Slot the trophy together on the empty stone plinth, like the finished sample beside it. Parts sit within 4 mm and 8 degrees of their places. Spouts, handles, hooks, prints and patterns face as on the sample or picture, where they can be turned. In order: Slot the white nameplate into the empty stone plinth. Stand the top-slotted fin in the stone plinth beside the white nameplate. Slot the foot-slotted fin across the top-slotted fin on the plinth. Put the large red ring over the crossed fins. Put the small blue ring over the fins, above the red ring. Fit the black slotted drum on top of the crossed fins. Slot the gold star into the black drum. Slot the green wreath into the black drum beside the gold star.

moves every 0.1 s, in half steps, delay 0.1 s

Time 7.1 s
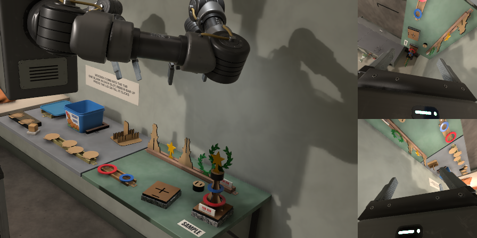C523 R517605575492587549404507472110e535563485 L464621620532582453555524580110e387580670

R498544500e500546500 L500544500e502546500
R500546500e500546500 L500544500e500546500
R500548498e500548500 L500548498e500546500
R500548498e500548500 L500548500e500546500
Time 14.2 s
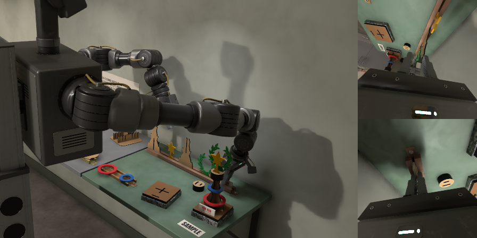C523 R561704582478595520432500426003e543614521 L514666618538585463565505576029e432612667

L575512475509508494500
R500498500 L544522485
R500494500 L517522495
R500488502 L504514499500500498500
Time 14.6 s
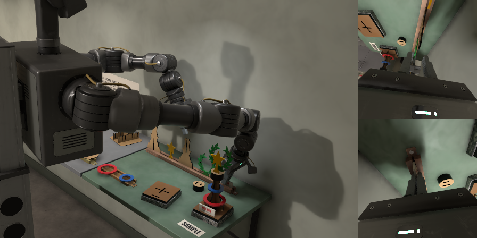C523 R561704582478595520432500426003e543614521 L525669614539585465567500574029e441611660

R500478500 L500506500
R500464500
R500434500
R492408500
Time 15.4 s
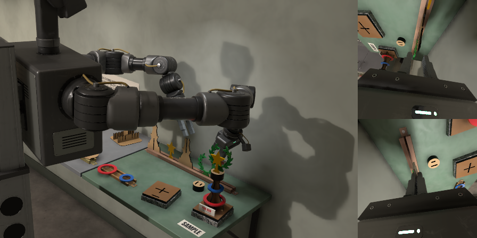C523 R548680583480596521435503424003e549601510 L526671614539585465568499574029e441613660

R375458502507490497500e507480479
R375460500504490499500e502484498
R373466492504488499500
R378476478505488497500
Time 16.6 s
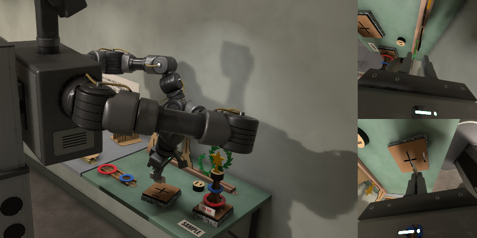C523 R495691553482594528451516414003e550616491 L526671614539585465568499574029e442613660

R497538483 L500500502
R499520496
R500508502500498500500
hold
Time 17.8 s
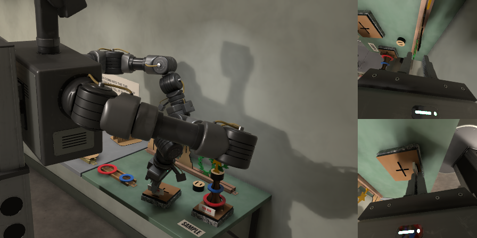C523 R495697551482594528452516414003e549621488 L526671615539585465567499574029e441613660

R500508500
hold
R498504498
R497502495
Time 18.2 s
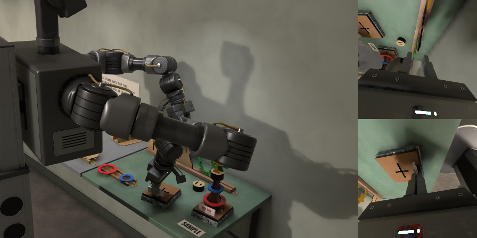C523 R495698551482594528452516414003e549622487 L526671615539585465567499574029e441613660

hold
R497502495498500502500
R498502498493500503500
R498502498491500504500
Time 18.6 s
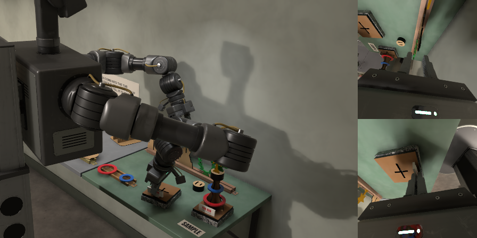C523 R494698550481594528451516414003e549622488 L526671615539585465567499574029e441613660

R500502500489500506500
R500502502488500508500
R502504502488500508500
R502504502489500506500
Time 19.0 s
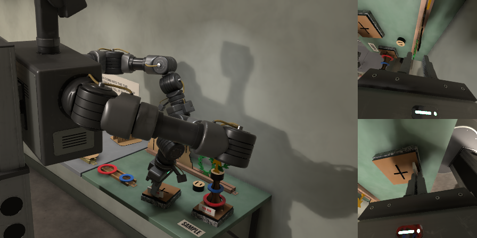C523 R494699551477595520451506413003e549621492 L526671615539585465567499574029e441613660

R502504502491500504500
R502504502
R502506502498500502500
R500508500
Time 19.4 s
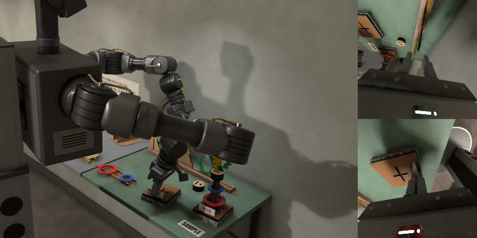C523 R495700551474595515451500413003e548621494 L525671615539585465567499574029e441613660

hold
hold
R500502500500502498511 L500518500
R500500500 L500534498500500502500
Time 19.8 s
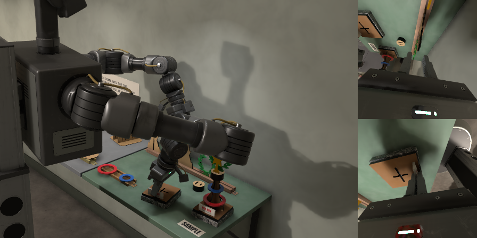C523 R495700551474595515451500413003e548621493 L526671615539585465568499574029e441613660

R500498500500500500500 L500552498
L500556500
R500492502 L500552500
R500484502 L500540500
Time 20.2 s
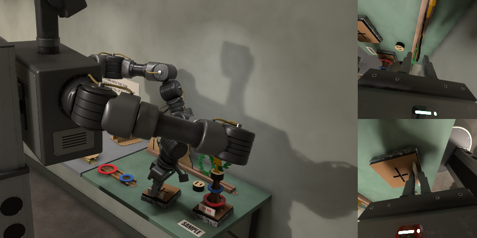C523 R495700551474595515451500413014e549621494 L526681615538585465567500574029e441620658

R500472500 L500524500
R500460498 L498512500500500500472
R506434493502504502500
R509410488505508505500e516430464
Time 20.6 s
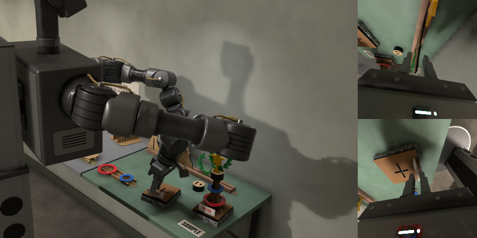C523 R495693551474595515450500413014e550615493 L526686614538585465568500574029e441622658

R517394479509512508500e514426435
R520394472510512512500e508434414
R523394468509514514500e503436400
R523396468509516516500e493442396 Le500498502
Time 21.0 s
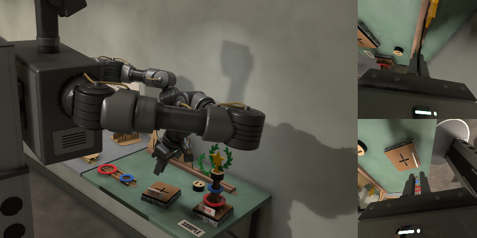C523 R499672546470592523443502418014e552600476 L525686614538585465568500574004e441622658

R523396470509516516500e485450397 L500494500
R520402472509514514500e479456406 L500488500
R515426479508510512500 L500480500
R511448486504506509500 L499470496
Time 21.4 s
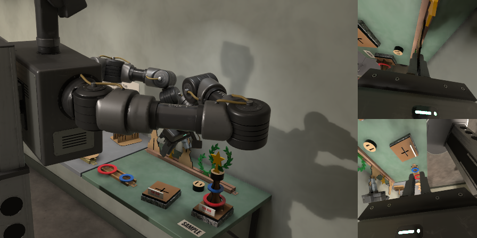C523 R503651540464587533434501425014e548590457 L526684614538585465568500574004e441620658

R508472493503504507500 L490458471502496498500
R504486499 L477454442505494497500
R500494498 L465466413507492497500
L459484393507490497500e521504480
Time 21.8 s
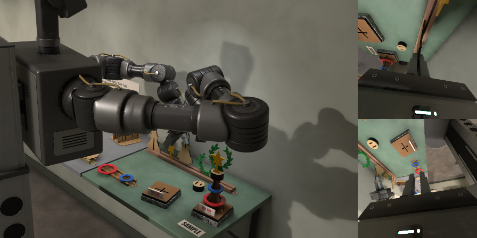C523 R504645539461585535432500426014e547589454 L522676606541586468565497576004e442618658

L457496387507488495500e531506470
L457498387507488495500e544500456
L455496384507488495500e561474443
L455494384507488495500e574444430
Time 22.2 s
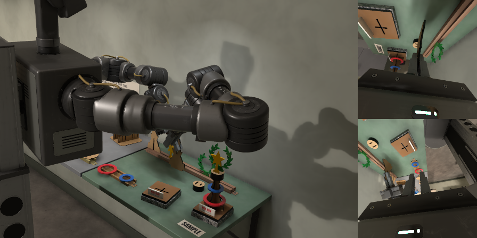C523 R504645538461585535433500426014e547589454 L513675583546585476558491581004e451617649

L457496387505488495500e581420409
L457498393505488497500e582404391
L468512422505490497500e561440403
L479524453e532486435
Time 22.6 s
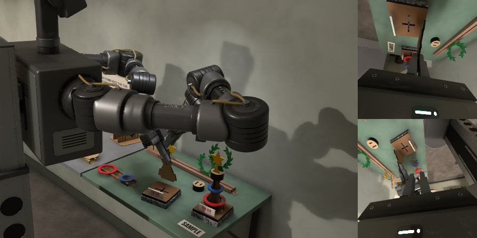C523 R504645538461585535433500426014e547589454 L504674560551584484551485585004e466601629

L490524479e510514473
L497516495500498500500
hold
hold
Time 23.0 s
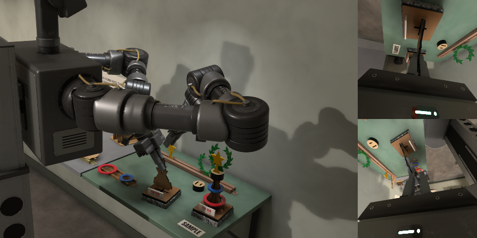C523 R504645539461585535433500426014e547589454 L502679556552584486549484586004e468603625

L500500500
hold
hold
hold
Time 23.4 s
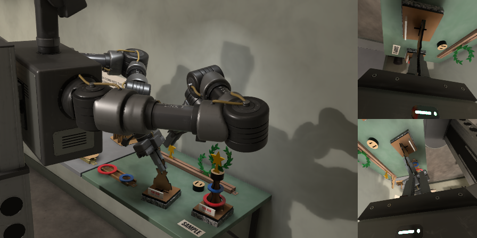C523 R504645538461585535433500426014e547589454 L502679556552584486549484586004e468604625

hold
L500502500
L498506500
L498510502
L498508502
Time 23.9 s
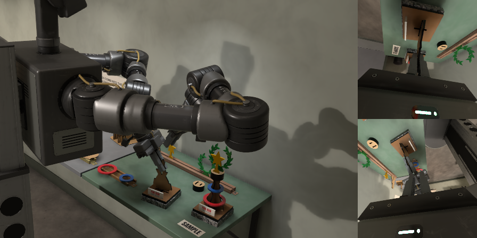C523 R504645538461585535433500426014e547589454 L502680556552584486549484586004e468605625

L500506500
L498504498
hold
L497504497
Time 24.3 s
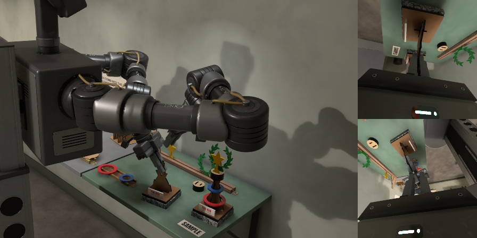C523 R504645538461585535433500426014e547589454 L502680556552584486549484586004e468605625

L497504495
L498504498495500503500
L502504502491500506500
L505502507489500506500
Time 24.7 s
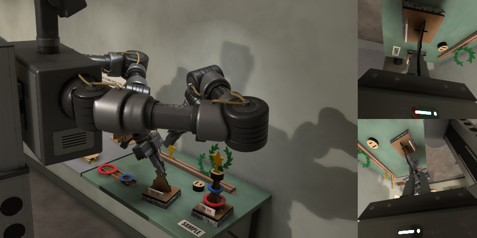C523 R504645538461585535433500426014e547589454 L502681556551584485549485586004e467606627

L502502509489500506500
L503502507491500504500
L503502507491500504500
L505502507491500504500
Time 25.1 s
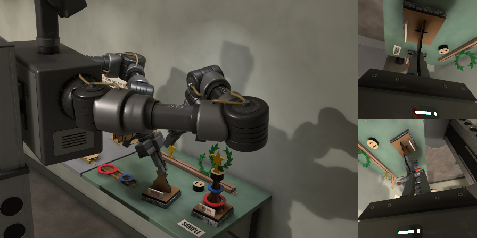C523 R504645538461585535433500426014e547589454 L502681557548585479549493587004e463609633

L505504507491500504500
L505504507493500503500
L503506505
L502508502
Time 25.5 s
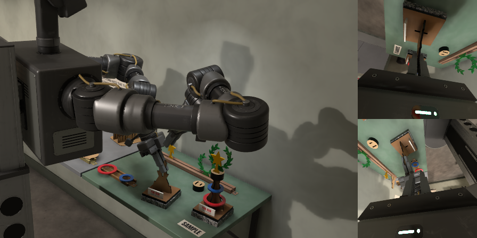C523 R504645538461585535433500426014e547589454 L503682559546585474549500587004e461611636

L500506502500500500500
hold
hold
R500500502500500500514 L500502500500500500510
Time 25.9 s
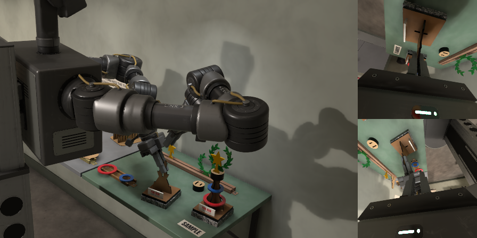C523 R504645538461585535433500426014e547589454 L503682559545585474549501587004e461612637

L500500500
hold
L500496500
L498482500
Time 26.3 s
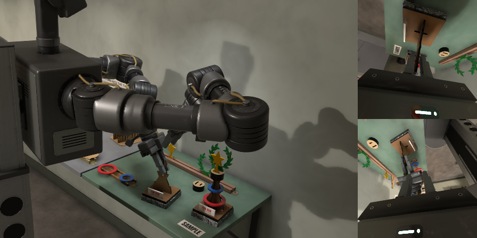C523 R504645538461585535433500426028e547589454 L503683559545585474549501587014e461612637

L498464500
L500438500
L500420502502504498500e508426500
L489424512509522494500e499424516
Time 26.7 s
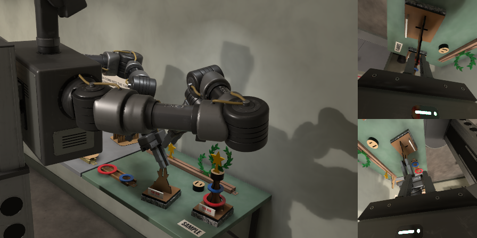C523 R504645539461585535433500426028e547589454 L503673559545585474550500587014e462602637

L479440524519542488500e484442529
L472464535524556485500e470468545
L469486538526562483500
L471496539525564479500
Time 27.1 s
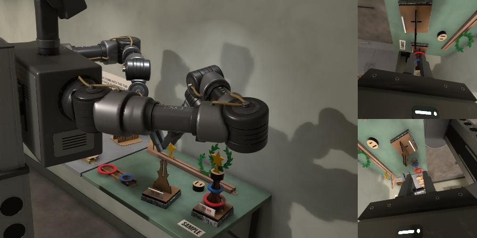C523 R504645538461585535433500426028e547589454 L499662564545585471573484566014e457594645

R500502502 L469498538525566479500
R497504522 L469498538527566477500
R492508547 L469496538527566477500
R489516580 L469498538525564477500
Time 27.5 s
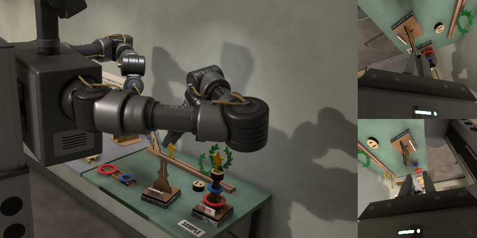C523 R504646541461585535433500426028e548590459 L493662572543584466590462521014e447595656

R486520603e523504615 L469498540526564475500
R486522616 L469498540524564472500
R485520618 L469496538524564472500e441506547
R483522619 L469498538524564472500
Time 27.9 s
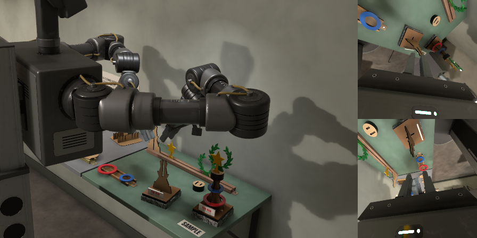C523 R502650563461585535433500426028e552592484 L486661581542582461580446473014e435598666

R483522621 L470496537525564470500
R485522619 L470496537525562470500
R485522619 L469496538525562469500
R485522619e469504610 L467498538525562469500
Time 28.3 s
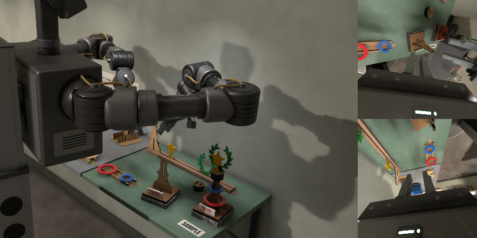C523 R498655588461585535433500426028e549595510 L480660589541580457545441433014e422600674

R485520618 L469498538523562468500
R485520619 L469496538524562466500
R485522619 L469496538522560466500e430504522
R485522621 L469496538522560464500e428504520
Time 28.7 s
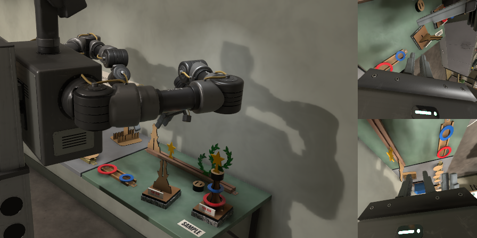C523 R495660612461585535433499426028e539596532 L474660597539578452497449414014e408601680

R485522619 L469496538522560464500e431502516
R485522618 L469498538524562462500
R487522610 L469496538522560462500
R492526578 L470496537520558461500
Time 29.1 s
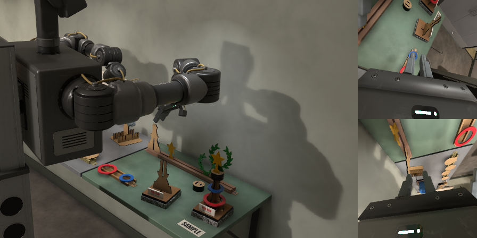C523 R493664634461585535433499426028e527596549 L468659604538576448454467417014e397602683

R496530548 L472496535520554463500
R502526521 L478498528517544469500
R503516507 L484498519513532478500
L492498510507520485500
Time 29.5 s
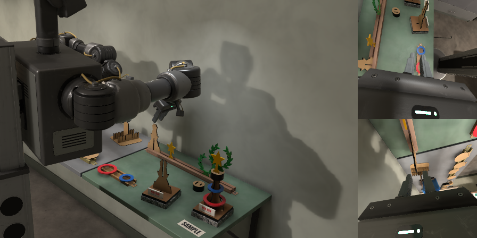C523 R491670646461585535433500426028e515599559 L462658611537574444422493438014e385603684

L497498505504510493500
hold
hold
hold
